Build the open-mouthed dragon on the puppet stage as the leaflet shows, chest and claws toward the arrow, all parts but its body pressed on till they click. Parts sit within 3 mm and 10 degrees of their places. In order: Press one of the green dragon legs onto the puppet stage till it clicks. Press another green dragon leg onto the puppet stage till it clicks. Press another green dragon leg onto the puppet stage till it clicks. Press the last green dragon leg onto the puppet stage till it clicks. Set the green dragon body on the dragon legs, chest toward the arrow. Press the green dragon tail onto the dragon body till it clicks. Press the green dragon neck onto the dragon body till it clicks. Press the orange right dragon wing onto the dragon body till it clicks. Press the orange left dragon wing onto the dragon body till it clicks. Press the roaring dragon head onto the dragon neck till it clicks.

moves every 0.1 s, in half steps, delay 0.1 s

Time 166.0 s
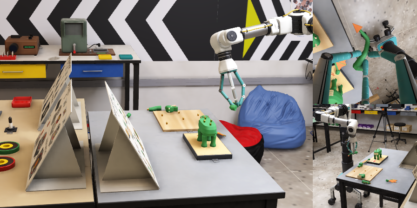C517 R603646737526593473574463444017t500483700i511509698m489509698e674557765

B479545464
B483538470
B486529476
B490520484
B495510491
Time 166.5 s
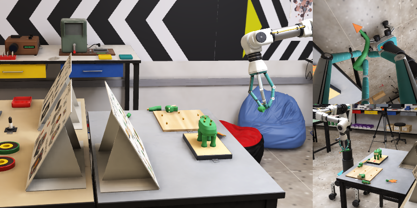C517 R628646733523593471568463437017t500483700i511509698m489509698e699557755

hold
hold
hold
hold
hold
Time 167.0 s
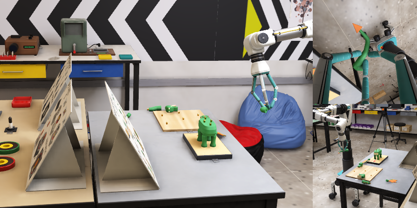C517 R629647735523592470567462436017t500483700i511509698m489509698e703558754

hold
hold
hold
hold
hold
R495500481500496510500
